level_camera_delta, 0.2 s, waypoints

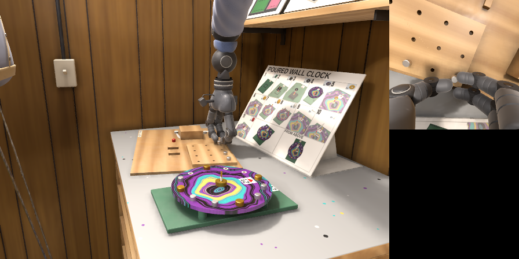R 89 307 958, -1 100 3, -39 -3 92, 3, tips 0 -14 159, 15 13 161, -15 9 159. Camera 337, 0 27 96, 100 0 0

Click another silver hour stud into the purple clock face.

R497481489500500500497t500504498i500495498m500499500
